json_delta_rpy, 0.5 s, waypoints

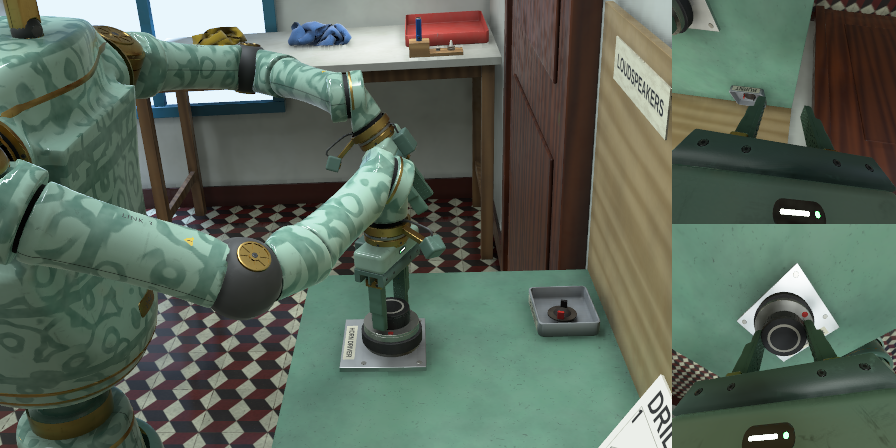R 495 56 862, 0 0 -100, -47 -88 0, 55. L 549 259 952, 55 -10 -83, 17 99 0, 50. Base. Camera 533 -964 1490, -10 90 -43, 99 7 -7

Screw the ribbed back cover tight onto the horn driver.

{"right": {"position": {"x": -0.4, "y": 0.3, "z": -0.5}, "rotation": {"roll": -0.4, "pitch": 0.5, "yaw": -63.5}, "grip": 0.41}, "left": {"position": {"x": -0.1, "y": 0.1, "z": 0.1}}}
